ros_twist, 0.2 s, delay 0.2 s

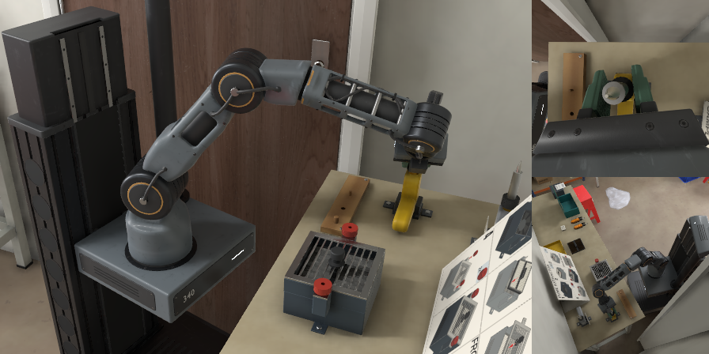R 492 318 125, -28 64 -71, 92 40 0, 29. Base. Camera 859 -764 740, -48 71 -52, 82 57 2

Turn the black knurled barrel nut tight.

twist: {linear: {x: 0.007, y: 0.000, z: 0.000}, angular: {x: 0.00, y: 0.00, z: -1.76}}
gripper: {position: 0.000}
cmd_vel: {linear: {x: 0.000, y: 0.000}, angular: {z: 0.00}}
